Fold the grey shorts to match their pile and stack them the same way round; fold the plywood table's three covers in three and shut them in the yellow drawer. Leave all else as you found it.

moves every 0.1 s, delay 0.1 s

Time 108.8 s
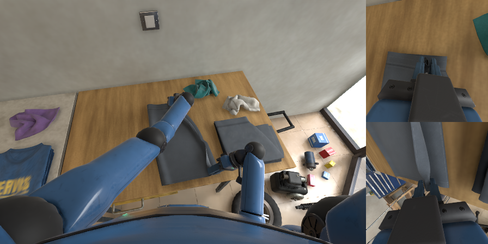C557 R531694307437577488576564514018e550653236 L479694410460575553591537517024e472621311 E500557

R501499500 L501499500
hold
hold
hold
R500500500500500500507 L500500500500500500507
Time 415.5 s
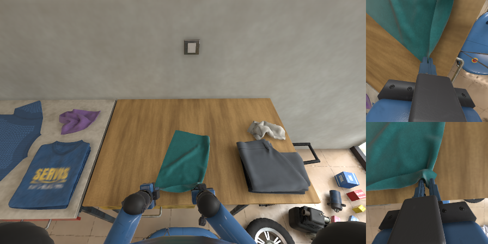C551 R518707311496588547600500509015e572650222 L466707311516587547511546412002e432646208 E500552

R503501500
R504499500499500500532
R506495500
R510491499498500499506
R514486500497500499500
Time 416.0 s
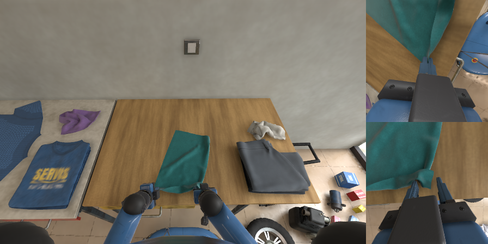C551 R521706311496589546600500509051e572649221 L466707311516587547511546412002e432646208 E500552

R517483500497501500500
R519481500497501500500
R518481500496500499505
R516482500496500499500
R513485500497500500503
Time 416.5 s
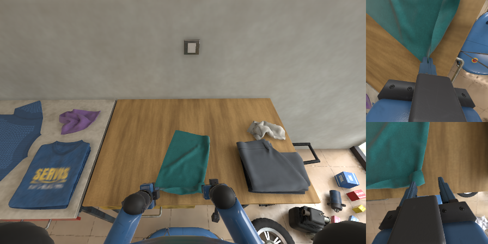C551 R530696311497592540600500508056e568649216 L466707311516587547511546412002e432646208 E500552

R510490500
R506494500499500499500
hold
hold
hold
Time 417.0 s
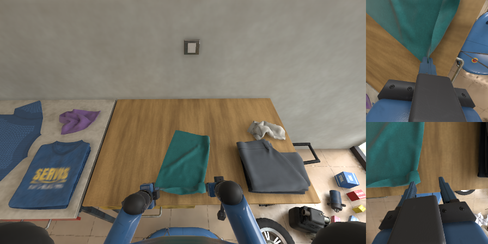C551 R534692311497593537600500509059e564649215 L466707311516587547511546412002e432646208 E500552

hold
R500500500500499500500
R500500500500498500500
R499501500499497499500
R499501501499495499500
R499501501498492499500
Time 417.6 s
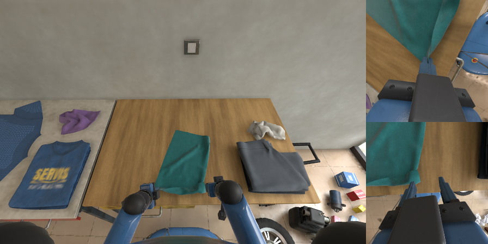C551 R534692311496593536599499514059e564649216 L466707311516587547511546412002e432646208 E500552

R498502500498491498500
R497502501498490498500
R497502501498488498500
R498502501498487497500
R498503501497486497500
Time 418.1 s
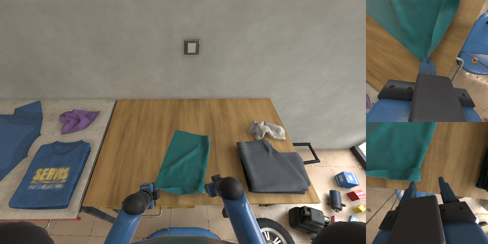C551 R533694311493595531594495535059e562650218 L466707311516587547511546412002e432646208 E500552

R497503501497485497500
R497503501497485496500
R496503501497484496500
R496503501496483497500
R497503501496483497500
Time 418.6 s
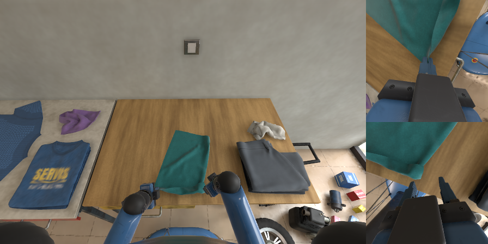C551 R531695312491597524580493559059e560652222 L466707311516587547511546412002e432646208 E500552

R497503502497483496500
R496504502497483496500
R496504501496483496497
R497503501496483497497
R497503501497483497500
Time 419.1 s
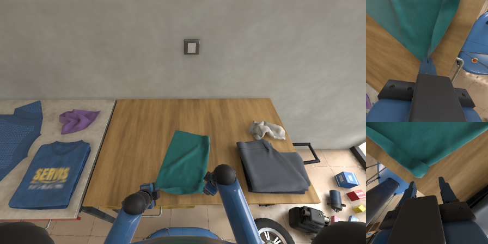C551 R529697313492599513553493585059e558654230 L466707311516587547511546412002e432646208 E500552

R497503501497484496497
R497503501497484496500
R497503501497485497500
R497502501497486497500
R497502501497487497500
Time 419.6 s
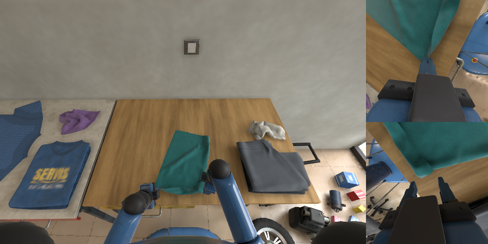C551 R527699313496600505524496597056e556655236 L466707311516587547511546412002e432646208 E500552

R497502501498488498500
R498502501498490498500
R499502501498491498500
R499501500499492498500
R499501500499494499500
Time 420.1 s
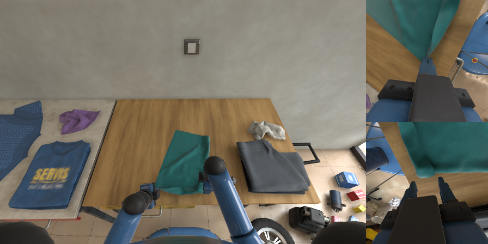C551 R526700314499600501506499600056e555655239 L466707311516587547511546412002e432646208 E500552

R499501500499496499500
R499500500499497499500
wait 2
R500500500
hold
R500500500500500500497
R499502500
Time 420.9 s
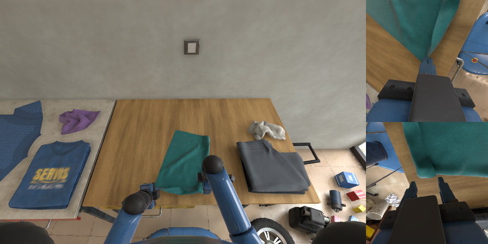C551 R526701314500600500500500600056e555655241 L466707311516587547511546412002e432646208 E500552

R499505499
R498509498500500500493
R497511497500500500493
R496512497
R497513497
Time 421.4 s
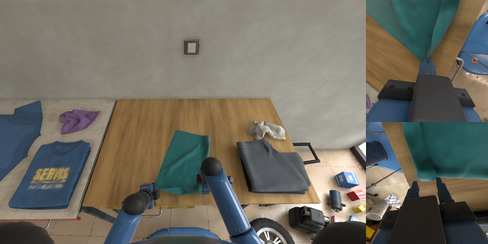C551 R525704313501600500500500600046e555655240 L466707311516587547511546412002e432646208 E500552

R498512498
R498510499
R499509499
R500507499500500501497
R500506500
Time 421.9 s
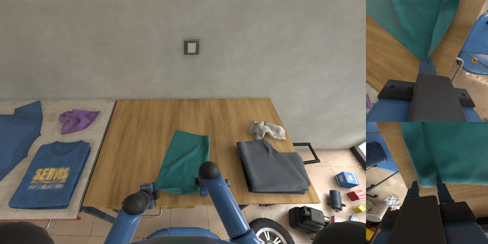C551 R523711312500600500500500600047e556655239 L466707311516587547511546412002e432646208 E500552

R500505500
R500503500
R500504500
hold
hold
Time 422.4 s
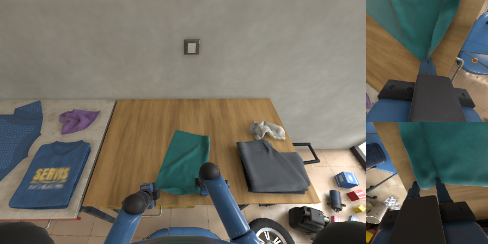C551 R523713313500600501500499600043e556655239 L466707311516587547511546412002e432646208 E500552

hold
hold
R500503499499500499493
hold
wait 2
R501503498499500500497
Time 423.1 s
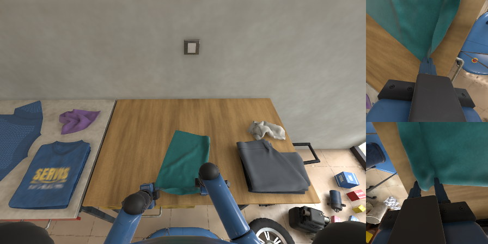C551 R523712313500600501500499600037e556655239 L466707311516587547511546412002e432646208 E500552

hold
hold
hold
R501503498498500499490
R500503498498500499490
R500503498499500500504
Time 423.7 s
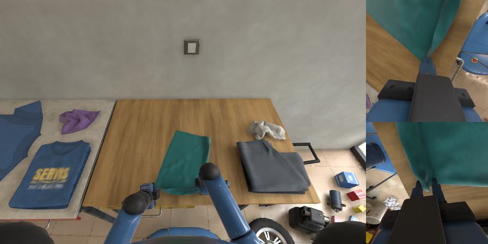C551 R523712313500600501500499600024e556655239 L466707311516587547511546412002e432646208 E500552

hold
R501503498499500500493
hold
hold
R501503500499500499490
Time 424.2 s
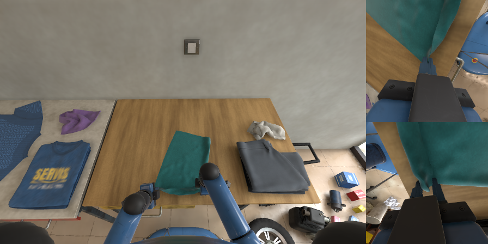C551 R523712312499600501501499600023e556655239 L466707311516587547511546412002e433646208 E500552

R501503499
hold
R501503499499500500491
R501503499499500500491
R501503499499500499491
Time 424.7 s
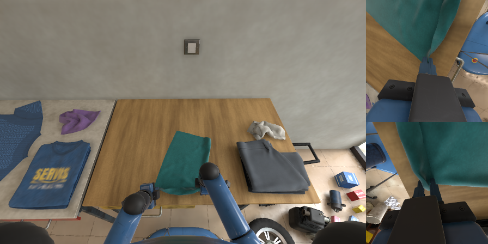C551 R523712312499600501500499600018e556655239 L466707311516587547511546412002e433646208 E500552

hold
hold
hold
R501503499500500500494
R500503499500500500494
